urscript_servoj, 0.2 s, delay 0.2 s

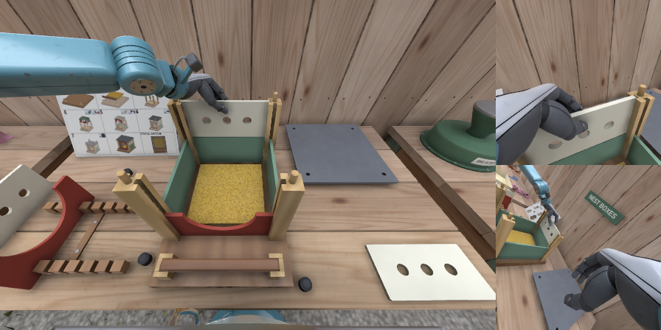R joints 113 100 -61 114 120 -80 -11, 355 -401 370, 20 14 -97, 80 54 25, 33, tips 15 23 125, 24 71 126, 6 71 126. L joints 122 39 -112 103 70 -35 94, 588 65 251, 8 -59 -81, -100 -4 -7, 3, tips 15 -39 123, 23 -57 125, 6 -57 124. Torso joints 291. Base. Head 0 48. Camera 153 0 495, 67 0 -74, 0 -100 0
servoj([1.9679, 1.7511, -1.0624, 1.9884, 2.0926, -1.4039, -0.1916]) # right
rq_move(168) # right
set_thumb([0.015, 0.023, 0.125]) # right
set_index([0.024, 0.071, 0.126]) # right
set_middle([0.006, 0.071, 0.126]) # right
servoj([2.1331, 0.6821, -1.9613, 1.8047, 1.2265, -0.6117, 1.6487]) # left
rq_move(246) # left
set_thumb([0.015, -0.039, 0.123]) # left
set_index([0.023, -0.057, 0.125]) # left
set_middle([0.006, -0.057, 0.124]) # left
set_torso([0.291])
set_base([0.000, 0.000, 0.0000])
set_head([0.0006, 0.8382])

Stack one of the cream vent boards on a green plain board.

rq_move(167) # right
servoj([2.1231, 0.6821, -1.9606, 1.8074, 1.2062, -0.6126, 1.6646]) # left
rq_move(244) # left
set_thumb([0.015, -0.038, 0.123]) # left
set_index([0.023, -0.058, 0.125]) # left
set_middle([0.006, -0.058, 0.124]) # left
set_base([0.000, 0.000, -0.0001])
